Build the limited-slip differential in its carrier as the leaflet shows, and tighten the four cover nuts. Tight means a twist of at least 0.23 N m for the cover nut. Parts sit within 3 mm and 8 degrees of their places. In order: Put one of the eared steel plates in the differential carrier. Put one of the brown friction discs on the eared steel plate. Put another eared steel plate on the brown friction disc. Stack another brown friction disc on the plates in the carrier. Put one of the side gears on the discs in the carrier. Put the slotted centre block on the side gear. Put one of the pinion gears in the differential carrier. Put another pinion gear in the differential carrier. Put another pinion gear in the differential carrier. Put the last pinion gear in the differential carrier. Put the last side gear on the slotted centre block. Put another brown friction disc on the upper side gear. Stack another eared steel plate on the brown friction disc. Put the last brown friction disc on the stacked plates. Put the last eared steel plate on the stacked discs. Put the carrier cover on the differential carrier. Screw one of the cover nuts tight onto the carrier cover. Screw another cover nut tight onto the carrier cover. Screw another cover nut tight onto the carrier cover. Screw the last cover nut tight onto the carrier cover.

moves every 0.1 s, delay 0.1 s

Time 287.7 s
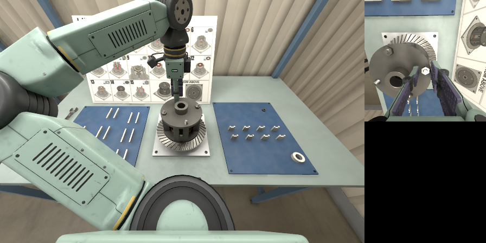C550 R495573348500600500502500600027e430532288 E500550

hold
R500500500500500500485
hold
hold
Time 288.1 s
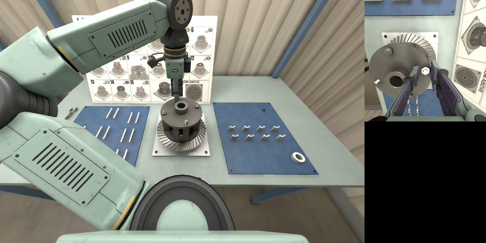C550 R495573348500600500502500600022e430532288 E500550

hold
hold
hold
R500500500500504500493
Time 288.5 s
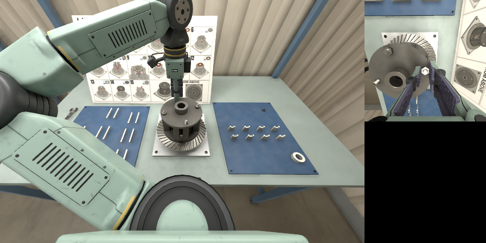C550 R495573348500600500502500600017e430532288 E500550

R500500500500524500500
R500500500500546500500e495525517
R500500500500557500500
R500500500500558500500e497522514
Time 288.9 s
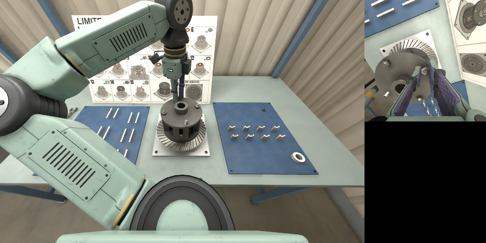C550 R495573348500600500546500589017e429537291 E500550

R500500499500557500500e499511507
R500500499500558500500e500502501
R500500499500558500500e501496498
R499500499500558500500e500499499
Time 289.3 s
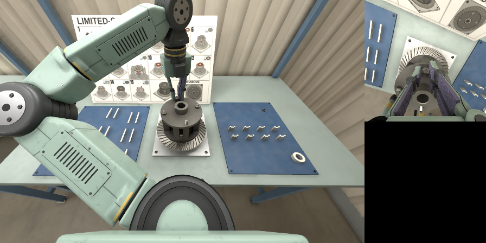C550 R495573348500600500597500524017e428543295 E500550

R499500499499557500500e500501501
R499500499499558500500e501497499
R499500499500558500500e501497498
R499500499500558501500e500501501
